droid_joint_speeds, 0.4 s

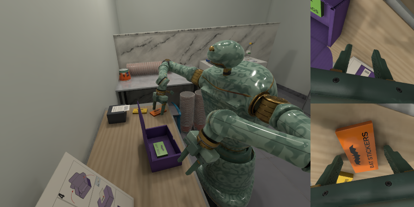R joints 139 74 -121 140 -123 89 -153, 444 -280 27, 24 5 -97, -22 98 -1, 84. L joints 123 66 -91 123 -121 86 -138, 558 249 113, 46 -19 -87, -7 97 -25, 41. Torso joints 144. Base. Camera 768 559 567, -30 -83 -47, -92 38 -6

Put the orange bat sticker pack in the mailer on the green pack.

[-0.04, 0.00, -0.01, -0.02, -0.02, -0.05, 0.00, 0.27, 0.00, -0.01, 0.00, 0.00, 0.00, 0.00, 0.00, 0.63, 0.000, 0.000, 0.000, 0.000]
